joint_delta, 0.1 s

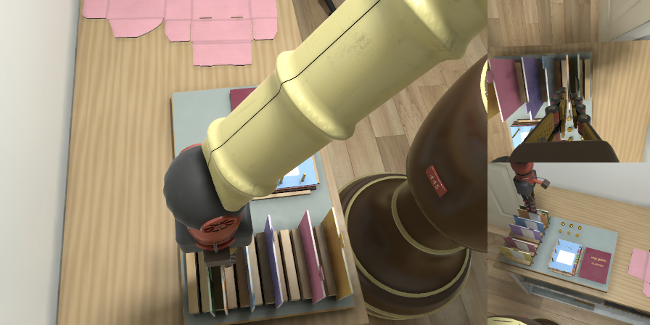R joints -2 29 29 82 1 41 -78, 656 27 924, 0 1 -100, 98 -18 0, 8. Torso joints 279. Base. Camera 670 167 1555, -14 -40 -91, -95 30 1

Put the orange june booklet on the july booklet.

R500504501498500496500501 B500500500
